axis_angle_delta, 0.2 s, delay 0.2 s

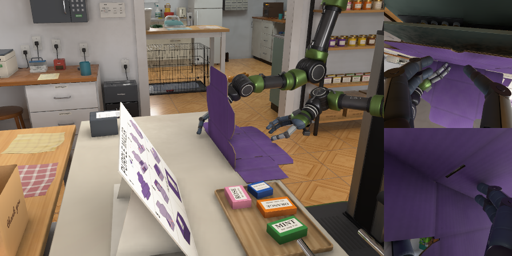R 658 -88 26, 41 46 -79, -76 65 -1, 97, tips 0 -57 146, 12 58 146, -12 56 147. L 431 -8 35, 82 -26 -51, 23 96 -12, 53, tips 0 36 146, 12 -34 146, -12 -34 146. Base. Camera 1018 1158 545, -20 -91 -36, -98 22 -1

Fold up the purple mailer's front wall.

right position: -0.2 0.0 -1.5; rotation: -0.64 -0.56 -0.53 1.8; gripper: 9.6; thumb: 0.0 -0.1 0.0; index: 0.0 -0.3 0.3; middle: 0.0 0.0 0.0
left position: -2.8 -1.2 -5.7; rotation: 0.73 -0.68 0.09 5.8; gripper: 5.3; index: 0.0 0.0 0.0; middle: 0.0 0.0 0.0
